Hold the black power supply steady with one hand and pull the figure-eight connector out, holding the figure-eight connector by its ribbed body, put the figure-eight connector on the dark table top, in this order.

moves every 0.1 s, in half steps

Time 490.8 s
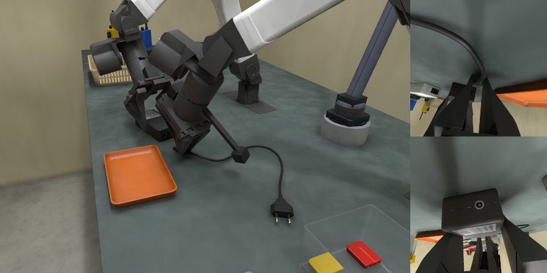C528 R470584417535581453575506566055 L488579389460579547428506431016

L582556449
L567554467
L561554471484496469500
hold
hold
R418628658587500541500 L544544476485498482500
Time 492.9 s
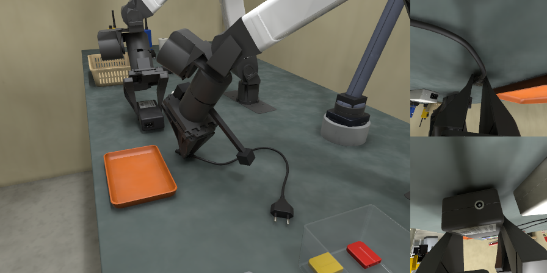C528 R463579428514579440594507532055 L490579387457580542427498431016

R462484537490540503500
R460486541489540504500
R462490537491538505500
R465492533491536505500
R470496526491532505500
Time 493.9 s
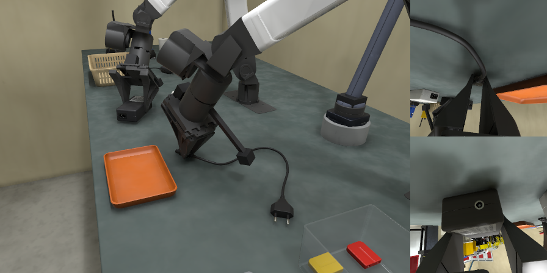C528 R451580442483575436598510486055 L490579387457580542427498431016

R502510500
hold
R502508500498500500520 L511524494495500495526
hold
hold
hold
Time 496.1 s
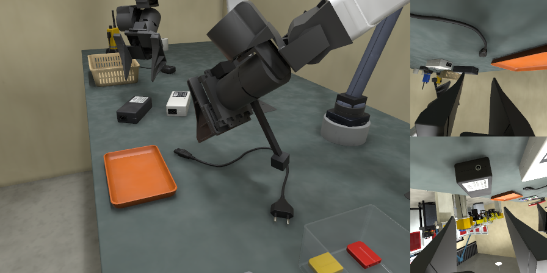C528 R454562455482559422598511486075 L500563377444559558427498431042

hold
hold
hold
hold
hold
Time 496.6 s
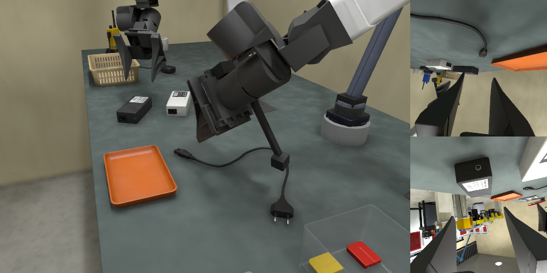C528 R454562455482559422598511486075 L500563377444559558427498431042

done
